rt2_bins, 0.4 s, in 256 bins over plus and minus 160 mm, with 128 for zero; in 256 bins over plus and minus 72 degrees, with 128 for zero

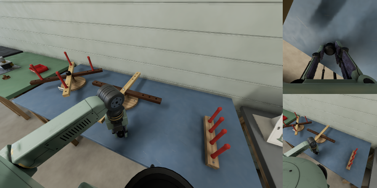R 420 223 21, 0 0 -100, 67 -74 0, 31. Base. Head 23 42. Camera 233 33 502, 68 29 -67, 39 -92 0

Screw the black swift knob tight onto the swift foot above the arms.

0 128 128 128 128 128 128 207 128 128 128 128 128
